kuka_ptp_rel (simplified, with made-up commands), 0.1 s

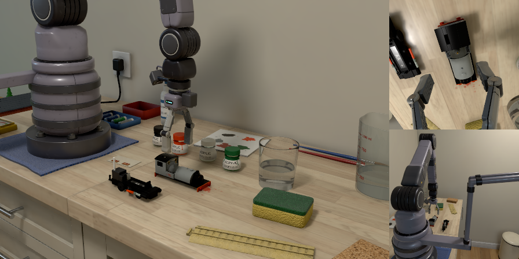R joints -2 47 125 0 9 3, 345 12 87, -2 0 -100, 0 100 0, 56. Camera 895 -634 392, -59 75 -31, 78 62 1

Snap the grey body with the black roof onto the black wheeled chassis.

PTP_REL {A1 -0.54, A2 2.06, A3 -1.25, A4 -0.06, A5 -0.81, A6 0.60}
GRIP(50.0)
